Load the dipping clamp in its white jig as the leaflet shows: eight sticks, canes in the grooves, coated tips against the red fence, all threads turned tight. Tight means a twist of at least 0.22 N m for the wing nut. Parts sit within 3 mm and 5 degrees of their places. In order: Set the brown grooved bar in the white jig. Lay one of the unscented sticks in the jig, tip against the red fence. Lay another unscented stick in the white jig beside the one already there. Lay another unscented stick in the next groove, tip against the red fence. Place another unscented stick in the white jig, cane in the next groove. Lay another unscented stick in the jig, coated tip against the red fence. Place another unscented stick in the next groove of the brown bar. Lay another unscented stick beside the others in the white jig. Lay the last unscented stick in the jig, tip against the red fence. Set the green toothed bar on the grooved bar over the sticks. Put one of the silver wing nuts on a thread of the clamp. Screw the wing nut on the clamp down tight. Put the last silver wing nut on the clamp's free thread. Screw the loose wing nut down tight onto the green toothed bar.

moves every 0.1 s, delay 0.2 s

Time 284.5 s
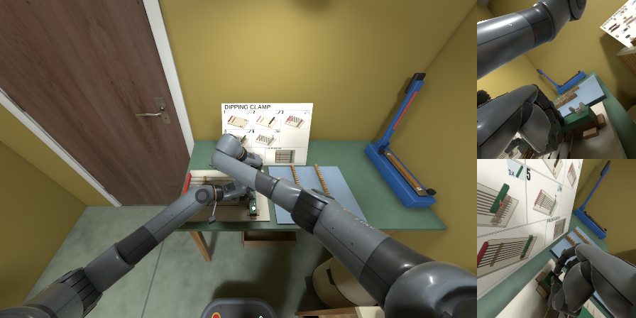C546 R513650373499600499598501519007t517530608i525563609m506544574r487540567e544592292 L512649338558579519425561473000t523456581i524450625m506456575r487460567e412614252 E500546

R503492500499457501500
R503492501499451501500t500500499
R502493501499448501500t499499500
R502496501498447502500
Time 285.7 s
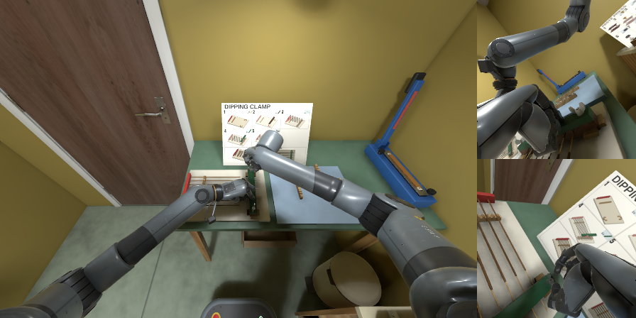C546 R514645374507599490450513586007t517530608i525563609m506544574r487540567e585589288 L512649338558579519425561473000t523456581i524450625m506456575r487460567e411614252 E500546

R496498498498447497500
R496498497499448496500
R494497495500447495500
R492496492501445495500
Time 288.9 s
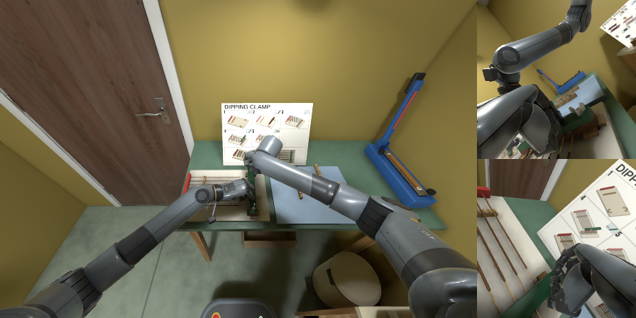C546 R514650374503599490471510595007t517530608i525563609m506544574r487540567e583594286 L512649338558579519425561473000t523456581i524450625m506456575r487460567e411614252 E500546

R499502496504559497500e440503514
R498502496502559497500e432492518
R497501495501556496500e427482519 L500507499
R497502494499552497500t501501499e430468522
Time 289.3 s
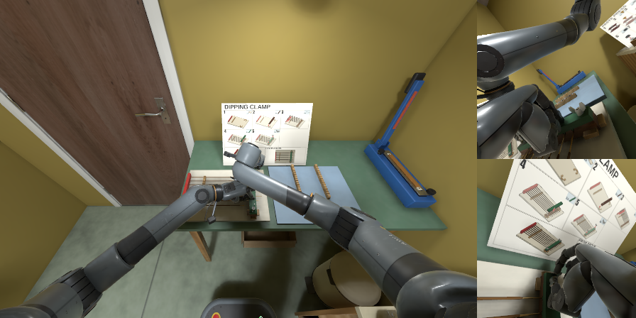C546 R514650374497600497554504584007t517530608i525563609m506544574r487540567e567601285 L512649338558579519425561473000t523456581i524450625m506456575r487460567e412614252 E500546

R498501493499544498500e440459524
R500497494499525498500e462466517 Li500501499
R502494496499503499500e485482511 Li500501499
R503493498499481500500t501500500e512496505
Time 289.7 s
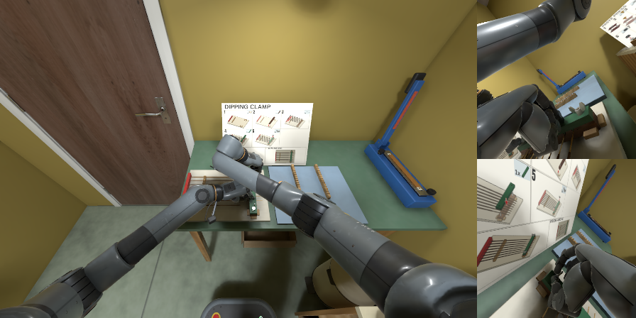C546 R513651373499600499597502523007t517530607i525563609m506544574r487540567e545594291 L513649338558579519425561473000t523456581i524450625m506456575r487460567e412614252 E500546

R503492499500466500500e530503502
R503493501500457500500t500500501 Li500502499
R502493501499451501500
R502494502498448502500t499500500
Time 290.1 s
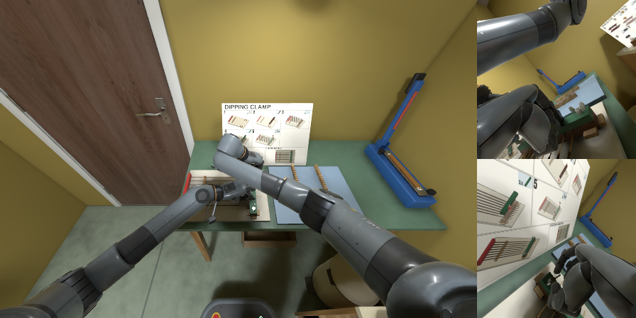C546 R514647373500600499591501542007t518530607i525563609m506544574r487540567e553594292 L512649338558579519425561473000t523456581i524450625m506456575r487460567e412614252 E500546

R502498502496448502500
R501501502495448502500
R500501502496447502500
R500501501496447502500
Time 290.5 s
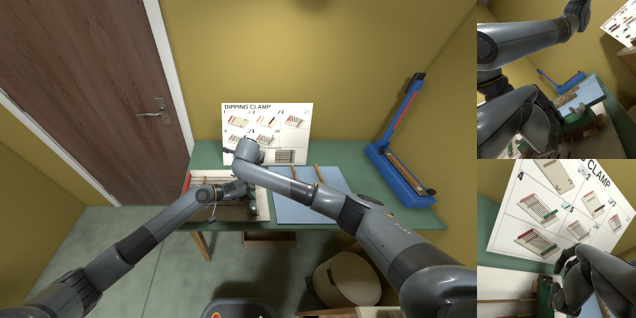C546 R514645374500600495537504593007t517530607i525563609m506544574r487540567e575594289 L512649338558579519425561473000t523456581i524450625m506456575r487460567e412614252 E500546

R500500501496448500500
R499500502496449499500
R499500502496449499500
R498499500496450498500 Li500501499
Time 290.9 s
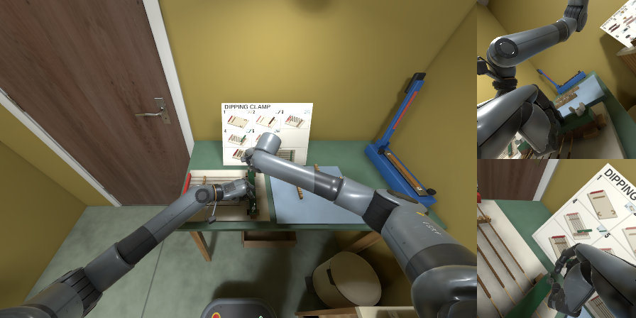C546 R514645374506599490460511591007t517530607i525563609m506544574r487540567e586587289 L512649338558579519425561473000t523456581i524450625m506456575r487460567e412614252 E500546

R497498499497449497500 Li500501499
R496498498498447496500 Li500501499
R497499497499447496500 Li500501499
R493498494500447496500 Li500501499
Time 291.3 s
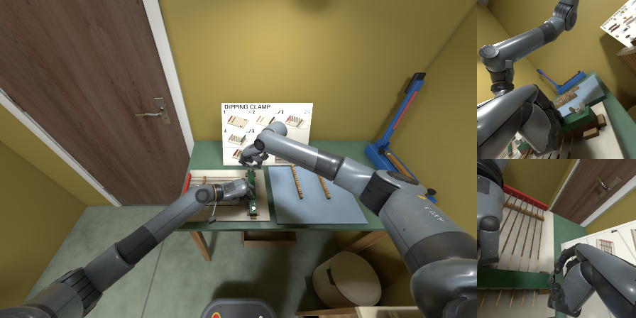C546 R514645375517598494409518538007t517530607i525563609m506544574r487540567e581578296 L512649338558579519425561473000t523456581i524450625m506456575r487460567e412614252 E500546

R491496491501445495500 Li500501499
R491495489501457496500 Li500501499
R491495489501477499500 Li500501499
Li500501499
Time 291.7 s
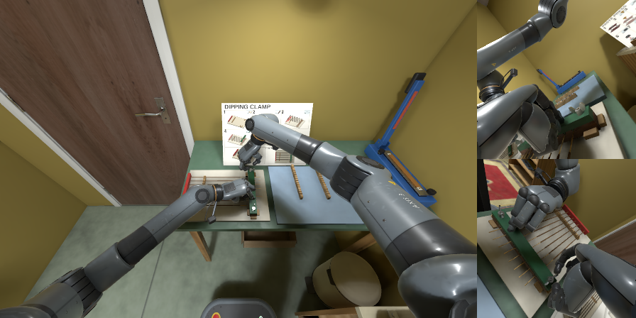C546 R513645375523597510411525463007t517530607i525563609m506544574r487540567e564574302 L512649338558579519425561473000t523456581i524450625m506456575r487460567e412614252 E500546

hold
R493496492
Li500501499
Li500501499
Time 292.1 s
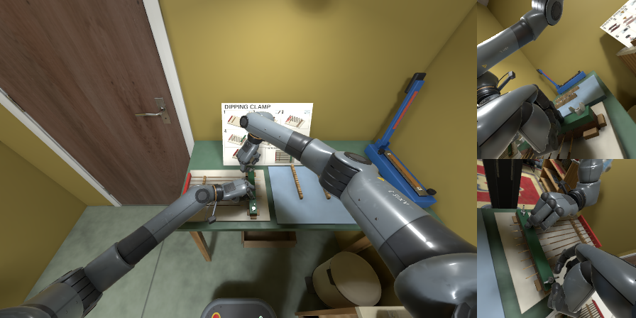C546 R513645375522596515419526447007t517530607i525563609m506544574r487540567e560573303 L512649338558579519425561473000t523456581i524450625m506456575r487460567e412614252 E500546

R494499491501499501500
R495505491500502501500
R496508493500503501500
R496508492500501501500 Li500501499
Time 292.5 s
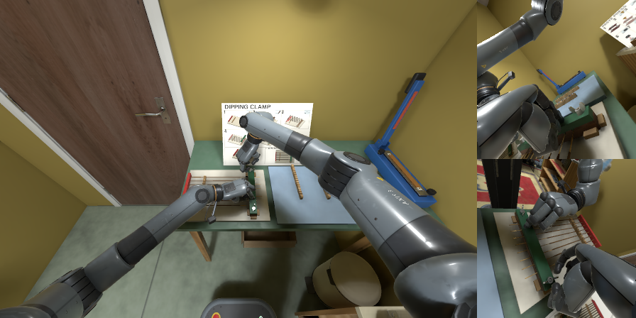C546 R513645375522596515419526448007t517530607i525563609m506544574r487540567e559573303 L512649338558579519425561473000t523456581i524450625m506456575r487460567e412614252 E500546

R496505491500502501500 Li500501499
R495501491501508502500
R496498492501513503500
R499497493501515503500 Li500502499
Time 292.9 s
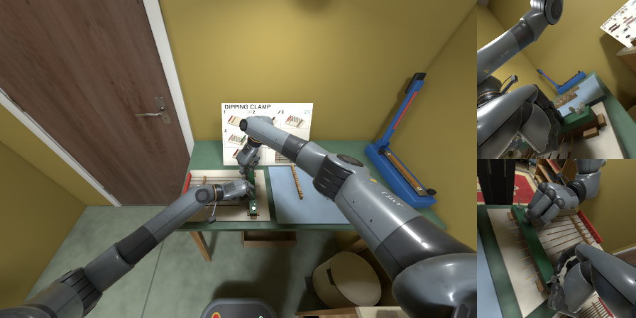C546 R513650375522597512416525452007t517530607i525563609m506544574r487540567e556574303 L512649338558579519425561473000t523456581i524450625m506456575r487460567e412614252 E500546

R497497494501515502500
R498497496500516502500
R499498496500516502500 Li500501499
R502501497500524502500 Li500501499
